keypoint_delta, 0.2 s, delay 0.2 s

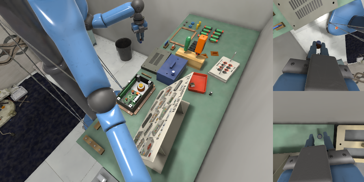R 64 714 -69, 39 90 -19, -43 0 -90, 35. L -32 632 843, 0 100 0, -93 0 -37, 17. Base. Camera 780, -8 83 55, 100 9 0

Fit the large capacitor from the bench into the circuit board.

R499527499 L500500500516500507484500494 B500500500
